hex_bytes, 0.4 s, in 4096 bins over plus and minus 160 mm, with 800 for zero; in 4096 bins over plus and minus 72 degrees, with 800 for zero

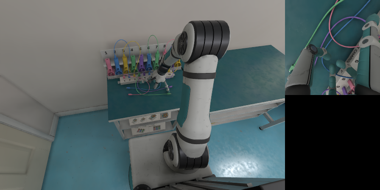R 99 721 592, -18 98 11, 24 -6 97, 21, tips 0 -19 133, 111 -36 131, 11 15 133, -11 15 132, -112 -36 130. Base. Head -10 56. Camera 756, 0 83 56, 100 0 0

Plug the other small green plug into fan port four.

72A79B67381B7C57BBDD9800800800800800800800800800800800800800800800800800800800800
